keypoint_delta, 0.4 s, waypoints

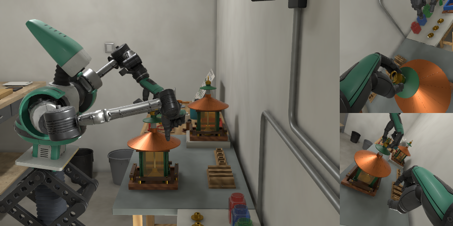R -8 415 1431, -1 94 34, 14 -34 93, 24, tips 15 20 124, 15 74 125, 6 43 74, -10 40 66, -21 39 59. L -73 394 1683, -1 100 0, -89 -1 46, 20, tips 15 -28 124, 24 -64 125, 6 -62 125, -10 -42 56, -22 -42 51. Base. Camera 700, 0 23 97, 100 1 0

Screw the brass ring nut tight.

R499500500500502495501499503t500500500i500499500m500500499r500500500l500500499 L501499500528501505469501493t501492498i499506498m500504499r500500501l501500501 B500500500
